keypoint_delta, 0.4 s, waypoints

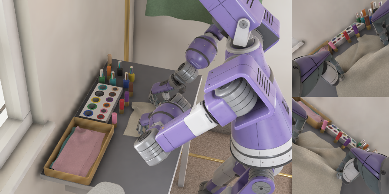R 108 1266 1501, -1 100 0, -97 -1 25, 2, tips 13 36 122, 20 49 125, 4 58 122, -12 52 122. L 66 1266 1322, -2 100 1, 97 2 -25, 0, tips 15 -38 122, 20 -51 126, 4 -57 122, -13 -52 122. Base. Camera 1281, 3 63 78, 100 -4 0

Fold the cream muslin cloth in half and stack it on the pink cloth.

R500503500497500500505500498t505523491i499481491m500496500r500496500 L500504500498500499507501497t503477491i499519491m501503500r500504500 B500500500
